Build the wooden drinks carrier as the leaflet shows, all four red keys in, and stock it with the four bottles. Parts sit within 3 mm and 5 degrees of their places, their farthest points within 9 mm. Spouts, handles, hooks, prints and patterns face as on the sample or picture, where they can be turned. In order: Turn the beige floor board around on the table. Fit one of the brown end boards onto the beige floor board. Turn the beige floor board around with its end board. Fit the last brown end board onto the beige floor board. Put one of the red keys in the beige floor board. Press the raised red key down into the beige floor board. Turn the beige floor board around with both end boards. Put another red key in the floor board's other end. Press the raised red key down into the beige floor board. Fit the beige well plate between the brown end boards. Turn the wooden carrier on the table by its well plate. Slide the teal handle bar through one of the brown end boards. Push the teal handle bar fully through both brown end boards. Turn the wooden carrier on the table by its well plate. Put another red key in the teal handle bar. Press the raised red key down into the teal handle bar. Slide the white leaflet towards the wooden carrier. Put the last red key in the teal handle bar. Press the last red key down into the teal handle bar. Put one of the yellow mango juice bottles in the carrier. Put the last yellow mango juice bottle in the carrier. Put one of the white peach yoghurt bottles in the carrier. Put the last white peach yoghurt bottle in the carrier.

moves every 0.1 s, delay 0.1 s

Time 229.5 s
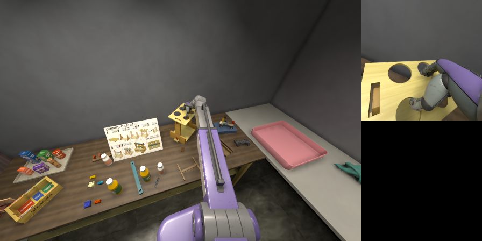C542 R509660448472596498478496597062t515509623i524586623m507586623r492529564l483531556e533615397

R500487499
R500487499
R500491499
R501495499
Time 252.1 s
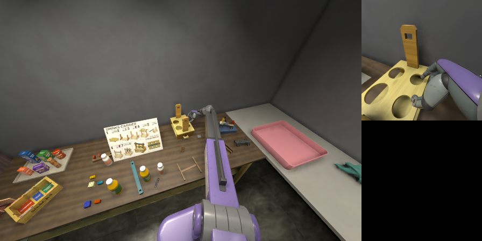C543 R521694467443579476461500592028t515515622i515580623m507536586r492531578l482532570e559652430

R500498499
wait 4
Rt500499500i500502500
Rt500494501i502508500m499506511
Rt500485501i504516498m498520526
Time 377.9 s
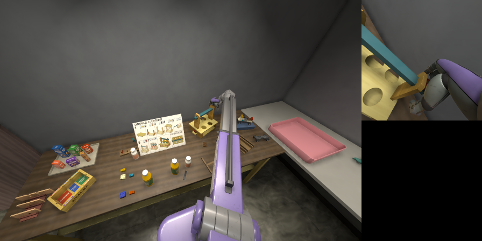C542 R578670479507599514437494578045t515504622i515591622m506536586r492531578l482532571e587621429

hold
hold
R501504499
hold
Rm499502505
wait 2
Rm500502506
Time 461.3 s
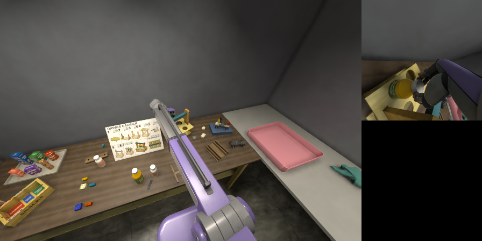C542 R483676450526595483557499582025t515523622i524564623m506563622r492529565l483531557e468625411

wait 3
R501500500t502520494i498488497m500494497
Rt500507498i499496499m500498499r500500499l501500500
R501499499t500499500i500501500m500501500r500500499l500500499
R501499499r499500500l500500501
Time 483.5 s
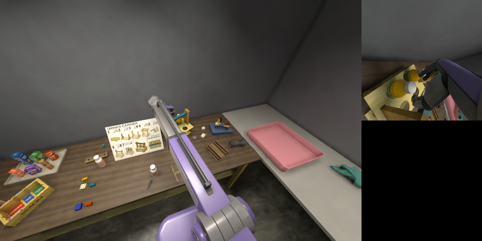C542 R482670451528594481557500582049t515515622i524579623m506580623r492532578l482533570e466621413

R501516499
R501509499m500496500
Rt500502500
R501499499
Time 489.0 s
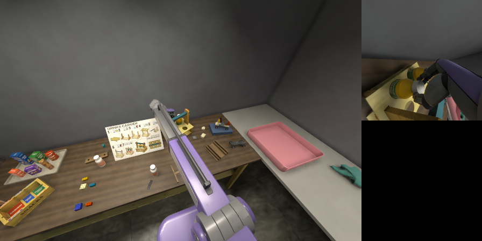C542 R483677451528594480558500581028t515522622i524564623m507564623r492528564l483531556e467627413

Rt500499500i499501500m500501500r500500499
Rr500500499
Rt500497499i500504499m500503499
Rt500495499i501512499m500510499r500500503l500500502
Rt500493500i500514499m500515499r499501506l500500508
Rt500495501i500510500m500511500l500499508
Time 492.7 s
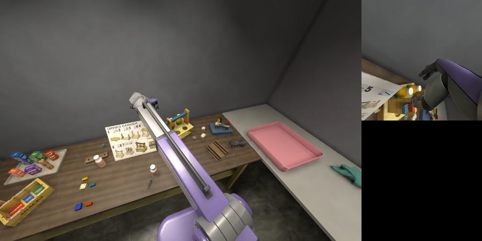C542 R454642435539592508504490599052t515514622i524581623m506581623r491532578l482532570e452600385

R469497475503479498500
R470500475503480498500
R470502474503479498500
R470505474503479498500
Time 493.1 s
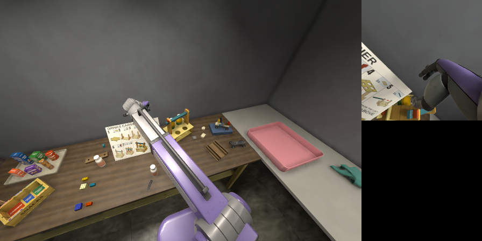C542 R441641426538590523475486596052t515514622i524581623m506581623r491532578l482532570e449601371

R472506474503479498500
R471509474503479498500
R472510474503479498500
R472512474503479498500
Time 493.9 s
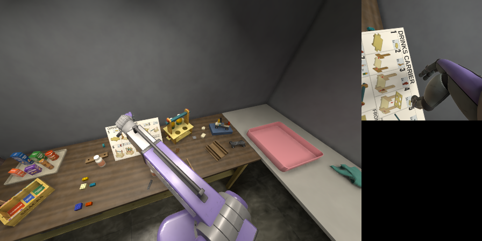C542 R417650407524584548426483565052t515514622i524581623m506581623r491532578l482532570e446611351

R473518474503479498500
R473519474503479498500
R473520475502479498500
R473521476502479498500
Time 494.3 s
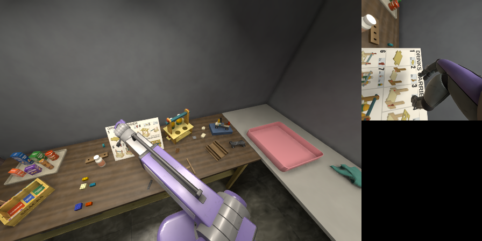C542 R405657397512581557410484541052t515514622i524581623m506581623r491532578l482532570e445618344

R472521476503478498500
R472522475503478498500
R472522475502479498500
R472522476502479497500
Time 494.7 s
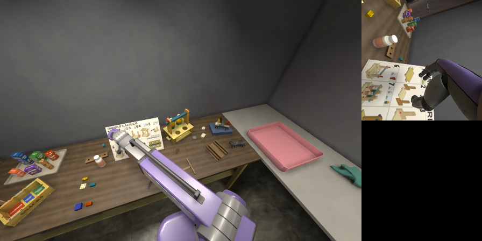C542 R393666388497579562402486513052t515514622i524581623m506581623r491532578l482532570e443626341

R471522477502479497500
R471522477503478498500
R471521478502478498500
R471520478502479498500
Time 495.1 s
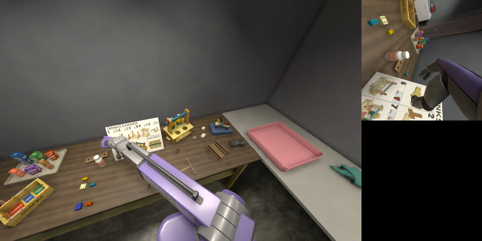C542 R381674379483576562402490485052t515514622i524581623m506581623r491532578l482532570e437633340

R469520479502478497500
R469519479503478498500
R468519480502478498500
R469517480502479498500
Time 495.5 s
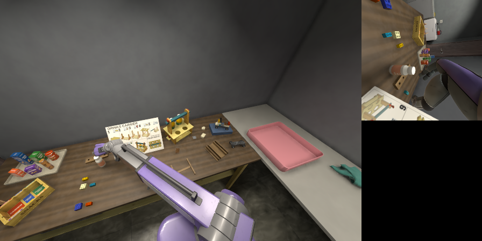C542 R368682370468575558410495457052t515514622i524581623m506581623r491532578l482532570e430639341

R470515482502480497500
R475511486502484498500
R482508490501488499500
R491503495
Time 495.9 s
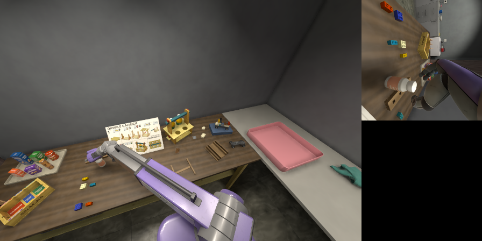C542 R356688364457574552423500436052t515514622i524581623m506581623r491532578l482532570e419644344

R498501498500497500500
hold
hold
R501498500
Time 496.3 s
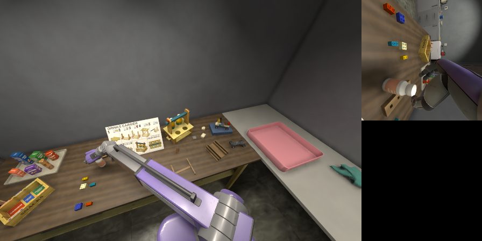C542 R354689363455574550426500433052t515514622i524581623m506581623r491532578l482532570e417645345

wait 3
R501498500
hold
hold
R501499500
hold
R499502502
R496507505
R494512509
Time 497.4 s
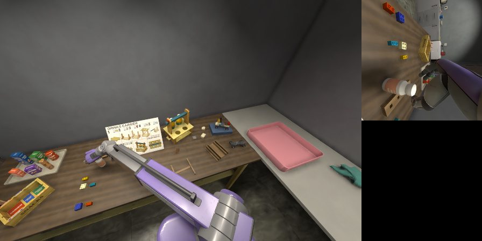C542 R354689364455574550426500433052t515514622i524581623m506581623r491532578l482532570e416645345

R493514510
R494513509t500504500i500496500m500497500
R495510507t500506500i500495500m500495500
R497506504t500505500i500495500
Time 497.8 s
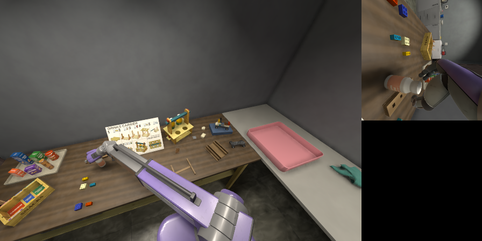C542 R351695367455574550426500433049t515516622i524579623m506579623r491532578l482532570e413650349

Ri500496500m500496500
R500499500
Ri500497500m500497500
Rt500502500i500496500m500496500
Rt500504500i500496500m500496500
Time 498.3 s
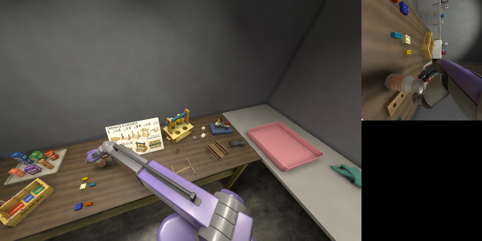C542 R350696368455574550426500433039t515520622i524574623m506574623r491532578l482532570e412651350

Rt500505500i500496500m500496500
Rt500505500i500496500m500496500
Rt500505500i500496500m500496500
Rt500500499i500501500m500496500
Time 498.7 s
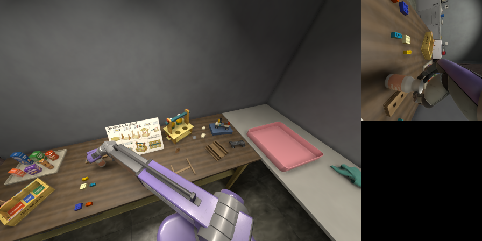C542 R350696368455574550426500433031t515523622i524569623m506569623r491532578l482532570e412651350

Rt500502499i500499500m501500500
Rt501510497i499495499m500497499r500499498
R501499500t501519495i499490498m500493497r500499496l501499497
Rt502523493i499488497m499490496l501499496
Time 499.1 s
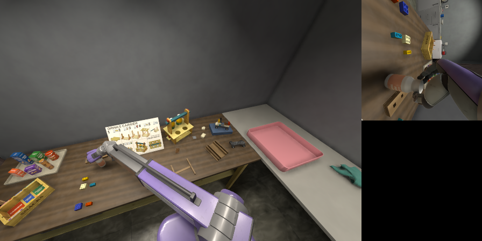C542 R350696368455574550426500433030t515524622i524568623m506568623r491531578l482532570e412651350

Rr500499496l502499496
Rr500499496l502499496
Rr500499496l501499496
R501497499r500499496l501499496
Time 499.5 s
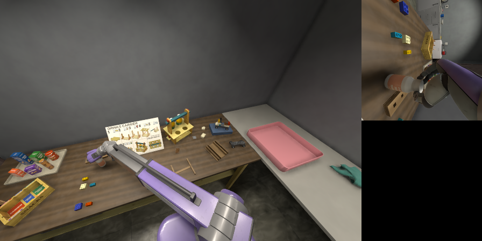C542 R350696368455574550426500433027t515525622i524567623m506567622r492530574l484531565e412651350

R501488499r500499496l501499496
R501477500r500499496
R501466500
R502461499m500491497r500499496l500501499
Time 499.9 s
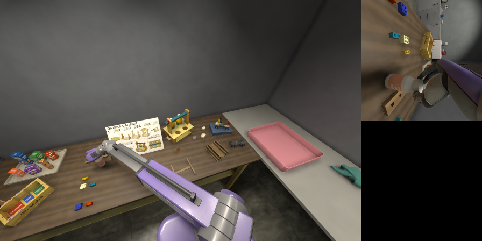C542 R350693368455574550426500433027t515525622i524567623m506567622r492529570l484530560e412648350

R502464499
R501471499r500500496l500501499
R501484499
R501492499
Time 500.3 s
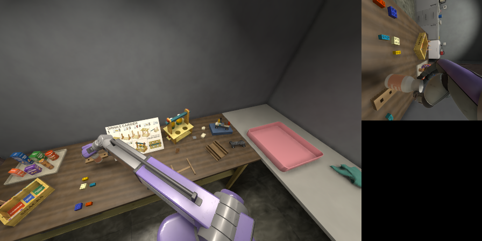C542 R350680368455574550426500433027t515525622i524567623m506567622r492528567l484530558e413637350

Rr500500497
hold
hold
hold
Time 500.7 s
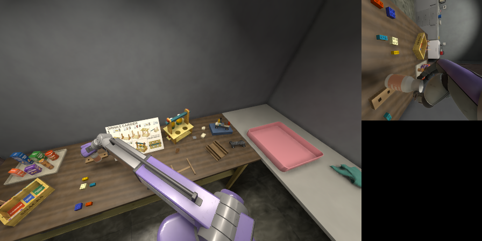C542 R350679368455574550426500433027t515525622i524567623m506567622r492528566l484531557e413636350

hold
hold
hold
R514495497
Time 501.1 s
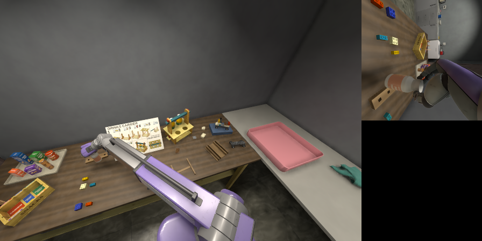C542 R350679368455574550426500433027t515525622i524567623m506567622r492528565l484531557e413636350

R527491495
R543486494500499500500
R552484495
R558485499500498499500
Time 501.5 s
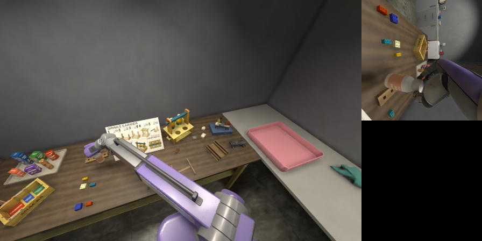C542 R359676366455574550426500433027t516525622i524568623m506567622r492528565l484531557e421634348

R559485502
R559486507
R559487509500499500500
R559488511
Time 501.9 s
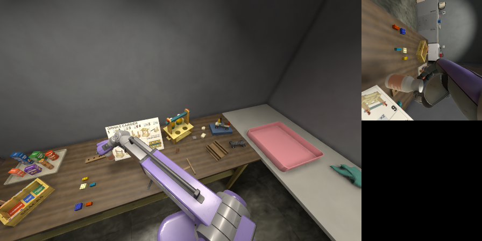C542 R381671367454574549427500432027t516525622i524568623m506567622r492528565l484531557e442629347

R560489512500499500500
R559489514500499499500
R559490516500499499500
R558490517
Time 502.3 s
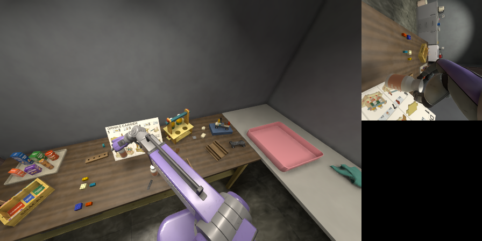C542 R404667371453574548428500430027t516525622i524568623m506567622r492528565l484531557e462626350

R557491518500499500500
R558492520
R557493521499499499500
R557493522499499499500
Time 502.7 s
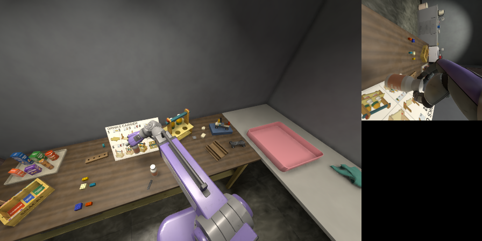C542 R425664378452574547429500429027t516525622i524568623m506567622r492528565l484531557e481624355

R556494523500499499500
R557494525
R557495526500499500500
R556495528500499500500
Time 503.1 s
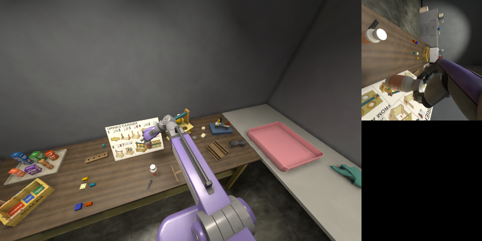C542 R447663386452575546430500428027t516525622i524568623m506567622r492528565l484531557e498622362

R555497529500499499500
R554498531500499499500
R553499532
R551500535500499499500
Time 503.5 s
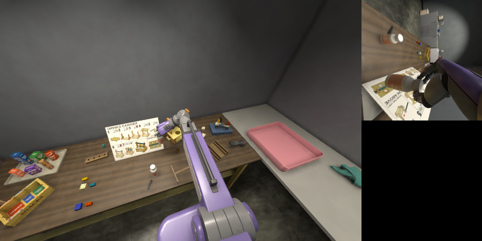C542 R468662397451575545432499427027t516525622i524568623m506567622r492528565l484531557e514622372

R548502536500499499500
R545505540500498499500
R541508543
R533512546500499500500
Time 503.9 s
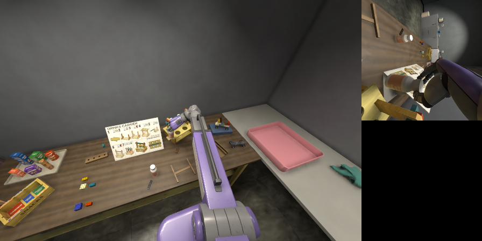C542 R486663411450575544433499426027t516525622i524568623m506567622r492528565l484531557e529623386

R524514546
R513514538
R506511528
R502506514
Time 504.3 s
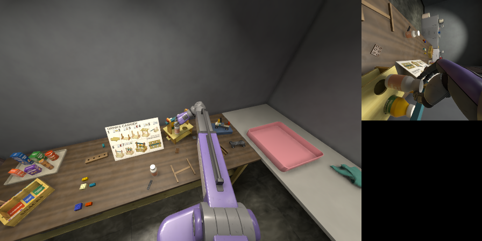C542 R496669428449575543434499425027t516525622i524567623m506567622r492528565l484531557e538628404

hold
hold
hold
hold
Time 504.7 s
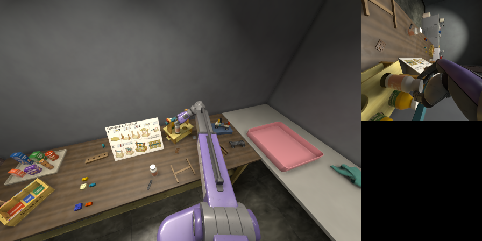C542 R497671432450575543434499425027t516525622i524568623m506567622r492528565l484531557e538629408

hold
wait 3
R500498498
hold
hold
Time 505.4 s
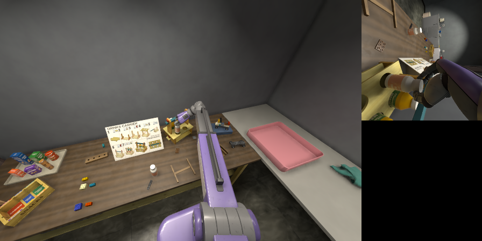C542 R497671432450575544434499425027t516525622i524568623m506567622r492528565l484531557e538629408

hold
R501499499
R501500499
R501503499
R501505499
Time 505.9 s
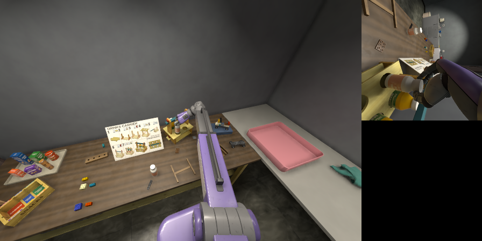C542 R497671432450575544434499425027t516525622i524568623m506567622r492528565l484531557e538629408

R501506499
R502505499
R501504499
R501503499
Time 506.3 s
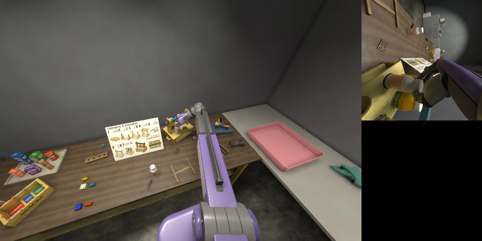C542 R497674432450575543434499425027t516525622i524568623m506567622r492528565l484531557e538632408

hold
hold
hold
hold
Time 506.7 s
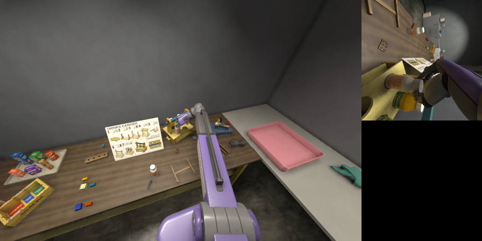C542 R497675432450575544434499425027t516525622i524568623m506567622r492528565l484531557e538633408

hold
hold
hold
R501508499500499500500
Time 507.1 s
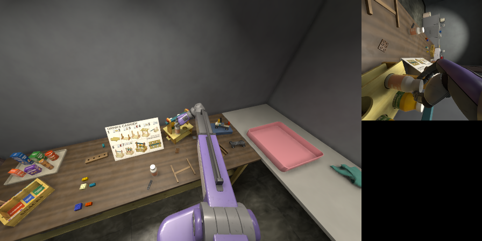C542 R497675432450575544434499425027t516525622i524568623m506567622r492528565l484531557e538633408

R501518499
R501525499
R501524499
R501519498
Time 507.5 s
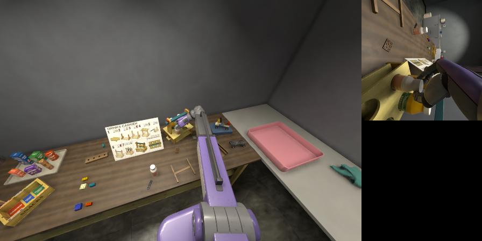C542 R497683432450575543435499424027t516525622i524568623m506567622r492528565l484531557e538638408

R501513498
R501508499t501521493i498488497
R501506499
hold
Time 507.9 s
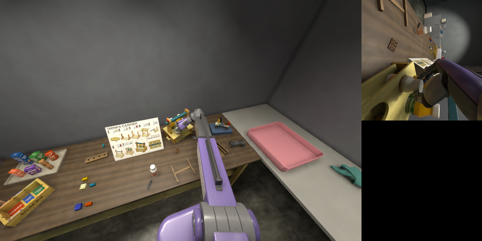C542 R497689432450575543435499424027t516525622i524567623m506567622r492528565l484531557e538644408

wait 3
R500499499t501511497i499494499m500495498r500500499l500501500
Rt500499500i500499500m499500500r500501500l501500500
Ri500501500m500501500r499500500l500500501
Rm500501500r500499500l500499500
Rt500500499i500501500m500501500r500499500
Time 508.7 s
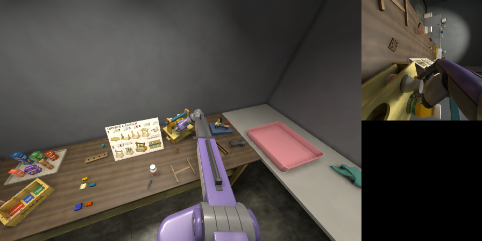C542 R497689432450575543434499424030t515523622i524569623m506568623r492528566l483531557e538645408

Ri500501500m500501500r500500499
Rt500496500i500505500m500505500r500501500l500500501
Rt500492500i500509500m500509500r500500503l500499504
Rt500493500m500509500r499502506l500501508
Rt500496500r499502506l500501507
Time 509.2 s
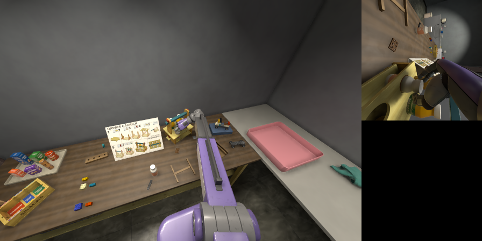C542 R497689432450575543435499424042t515518622i524576623m506575623r492528568l483530559e538645408

Rr500501505l499502509
Rr500500505
R503496497i499501500r500501503l500501505
R508489494r500501502
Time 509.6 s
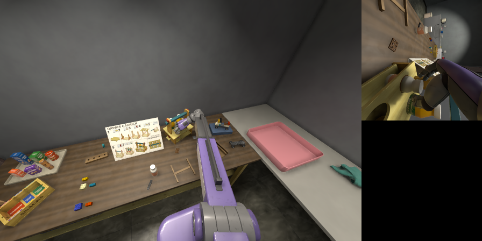C542 R497689432450575543435499424048t515516622i524578623m506579623r492530576l482531568e538645408

R512479490r500501502l500501502
R515471487l500501502
R513470487
R511474490
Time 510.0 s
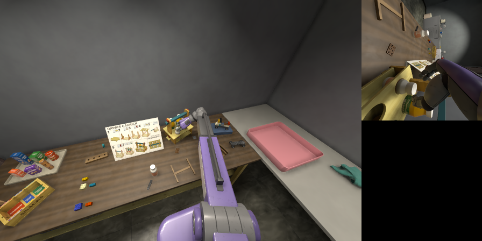C542 R501681428450575543434500424048t515516622i523579623m506579623r492531578l482532570e541639405

R507483494
R504492497
R501497499
hold
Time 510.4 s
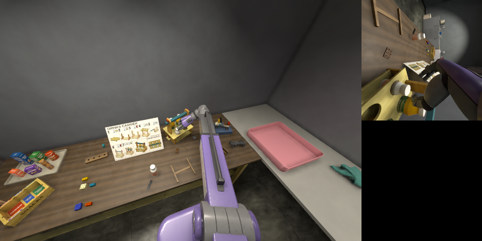C542 R504675426450575543434499424048t515516622i523579623m506579623r492531578l482532570e544633402

hold
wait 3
B496499500
B484498500
B468495500
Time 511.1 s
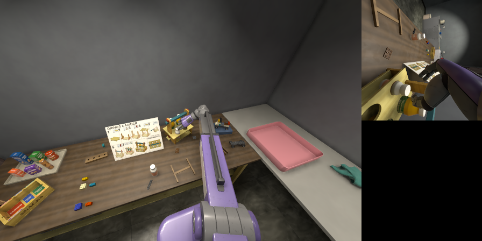C542 R504676426450575543435499424048t515516622i523579623m506579623r492531578l482532570e544633402

R502497496501500500500 B455493500
B451493500
B456494499
B469495499
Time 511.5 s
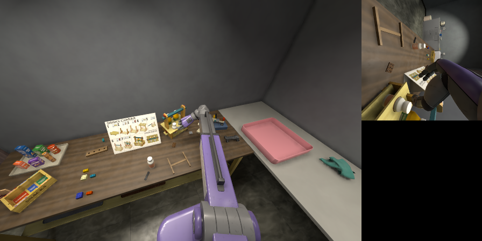C542 R506672426449575543435500424048t515516622i523579623m506579623r492531578l482532570e544630405

B485497500
hold
hold
hold
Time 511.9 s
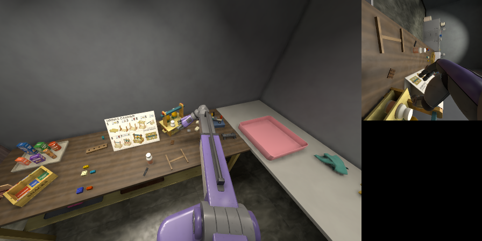C543 R503677424449575543435500424048t515516622i523579623m506579623r492531578l482532570e543635400

hold
R494498488500499500500t500499500i500502500m500502500
R487497476500497500500t500498500
R478497463500495500500
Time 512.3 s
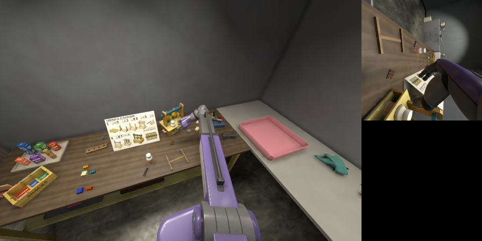C543 R502677421449575542436500423050t515515622i523580623m506580623r492531578l482532570e543635399

R473497455500494500500
R468500452500493500500
R465502451500492501500
R463505454500492501500
